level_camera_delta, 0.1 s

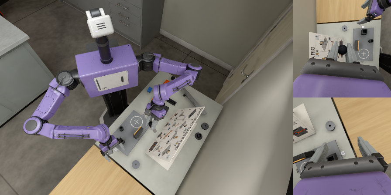R -133 1020 156, 33 86 -39, -77 0 -64, 94. L 67 816 271, -18 85 -49, -68 25 69, 26. Base. Camera 1166, 5 88 47, 100 -5 0

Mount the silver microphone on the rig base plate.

R500500500 L445531510502506505474 B500500500
